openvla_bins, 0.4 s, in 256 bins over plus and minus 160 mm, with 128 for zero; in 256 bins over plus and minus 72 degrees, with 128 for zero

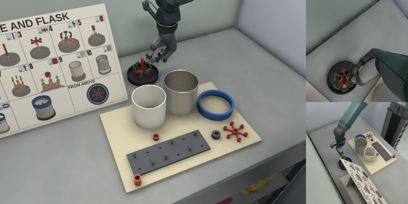R 3 -138 864, -55 74 40, 69 13 71, 5, tips 20 21 125, 20 41 115, 6 40 63. Base. Camera 573, -1 -70 -72

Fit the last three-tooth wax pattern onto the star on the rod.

128 132 131 128 128 128 11 128 127 129 128 128 128 128 128 128 128 128 128
